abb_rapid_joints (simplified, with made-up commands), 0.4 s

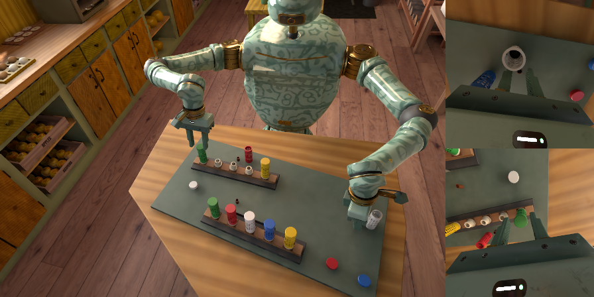R joints 114 53 -84 110 132 -119 -79, 525 -249 135, 18 -1 -98, -7 -100 0, 42. L joints 100 35 -82 72 117 -121 -27, 635 282 34, 4 17 -99, 97 -24 0, 28. Torso joints 211. Base. Camera 1092 89 808, -62 -27 -74, -29 95 -11
T_ROB_R: MoveAbsJ [114.3,52.8,-83.7,109.8,131.9,-118.6,-78.9], v10, fine, tool0;
T_ROB_R: g_MoveTo 41.6;
T_ROB_L: MoveAbsJ [100.0,35.1,-82.3,72.5,117.3,-120.8,-26.7], v10, fine, tool0;
T_ROB_L: g_MoveTo 27.7;
Set_torso [210.7];
Set_base [0.0,0.0,0.0];

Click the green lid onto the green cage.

T_ROB_R: MoveAbsJ [113.3,53.7,-83.8,112.2,130.7,-117.6,-78.2], v30, fine, tool0;
T_ROB_L: MoveAbsJ [99.9,35.1,-82.3,72.4,117.3,-120.8,-26.7], v10, fine, tool0;
Set_base [0.0,-0.1,0.0];
